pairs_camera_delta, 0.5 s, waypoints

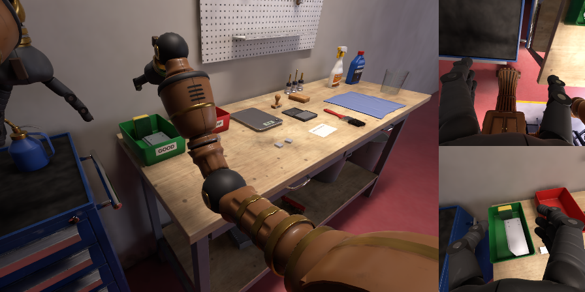R -209 -199 727, -42 9 90, 86 -26 43, 84, tips 0 -52 145, 23 51 147, 0 50 146, -23 50 147. L -354 -46 456, 0 86 51, 81 -30 51, 126, tips 0 76 145, 23 -74 147, 0 -74 147, -23 -74 147. Camera 465, 0 -86 -52

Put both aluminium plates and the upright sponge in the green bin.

done
